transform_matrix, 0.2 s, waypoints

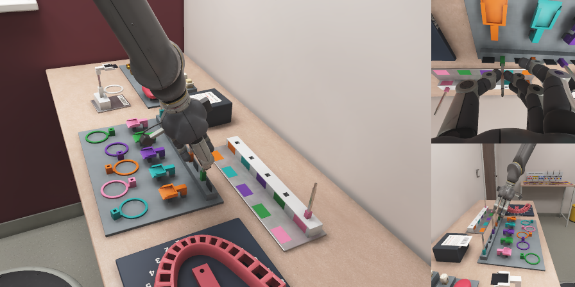R 629 169 956, 28 25 -93, -55 83 6, 1, tips 0 -15 177, 30 39 179, 0 10 177, -30 25 178. Base. Camera 722 -516 1463, -8 83 -56, 99 12 4
matrix: -0.786 -0.551 0.279 0.629 -0.493 0.832 0.254 0.169 -0.372 0.062 -0.926 0.956; gripper: 0.001; thumb: 0.000 -0.015 0.177; index: 0.030 0.039 0.179; middle: 0.000 0.010 0.177; ring: -0.030 0.025 0.178
base: 0.000 0.000 0.000

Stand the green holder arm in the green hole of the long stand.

gripper: 0.000; thumb: 0.000 -0.001 0.171; index: 0.030 0.039 0.178; middle: 0.000 -0.012 0.166
